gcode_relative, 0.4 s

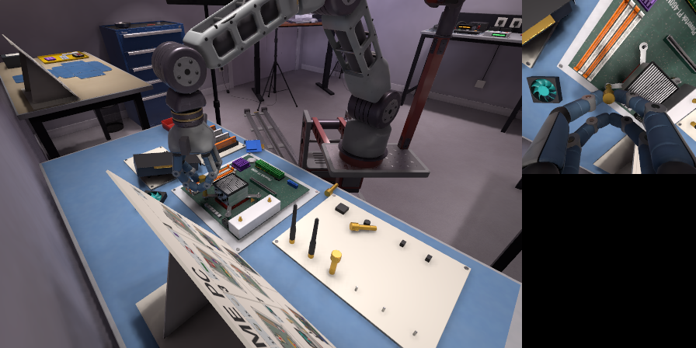R 688 -514 76, 0 0 -100, 7 100 0, 11, tips 18 -13 147, 18 13 147, -18 6 143, -18 -5 143. Base. Camera 1159 -365 439, -81 -1 -59, -1 100 -1

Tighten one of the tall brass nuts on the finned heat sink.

G91 G1 X-7.6 Y-12.4 Z-0.2 A-0.1 B0.1 C-48.1 S0.0
